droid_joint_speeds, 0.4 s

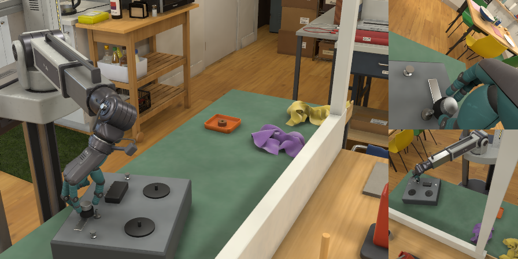R joints 37 89 157 -37 -88 88, 504 -484 123, -1 1 -100, -57 -82 -1, 30, tips 15 25 122, 24 70 123, 6 70 123, -8 31 77, -18 31 69. Torso joints 713. Base. Camera 1107 -1296 777, -33 84 -43, 93 36 -1

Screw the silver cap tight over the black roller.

[0.28, 0.00, -0.176, 0.81, 1.25, -2.33, 0.67, 0.000, 0.000, 0.000, 0.000, 0.000, 0.000, 0.000, 0.000, 0.000, 0.000, 0.000, 0.000, -0.001, 0.004, 0.006, 0.000, 0.000, 0.000, 0.000]
